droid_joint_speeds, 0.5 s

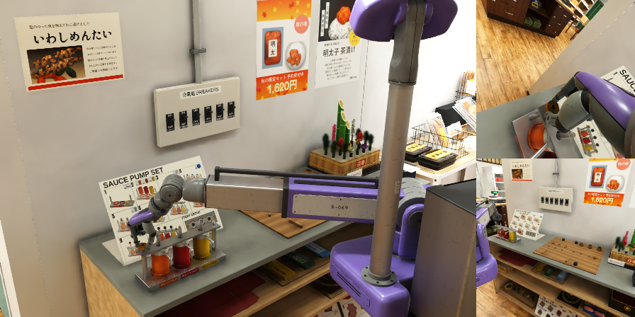R joints -62 92 199 -9 -56 14, 434 694 150, 0 0 -100, 64 77 0, 6, tips 16 27 122, 16 64 122, 7 33 70, -8 29 64, -17 31 56. Torso joints 630. Base. Camera -859 899 925, 86 -35 -36, -38 -92 0

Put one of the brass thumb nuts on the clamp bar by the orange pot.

[-0.01, -0.01, 0.003, -0.04, 0.00, 0.07, 1.00, 0.000, 0.000, 0.000, 0.000, 0.000, 0.000, 0.000, 0.000, 0.000, 0.000, 0.000, 0.000, 0.000, 0.000, 0.000, 0.000, 0.000, 0.000, 0.000]
